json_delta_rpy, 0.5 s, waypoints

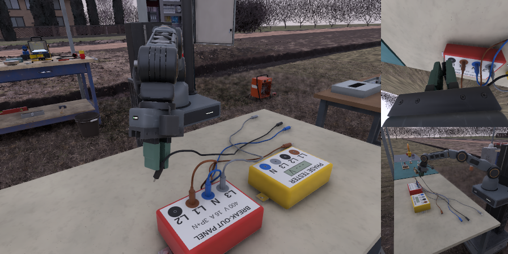R 637 -377 988, 26 -24 -93, -13 95 -28, 11. Base. Camera 995 -531 1231, -76 50 -40, 56 83 -3

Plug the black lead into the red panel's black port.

{"arm": {"position": {"x": 41.5, "y": 5.1, "z": -22.9}, "rotation": {"roll": 12.3, "pitch": -13.0, "yaw": -15.3}, "grip": 0.00}, "base": {"forward": 0.2, "left": 0.0, "turn_left": 0.0}}
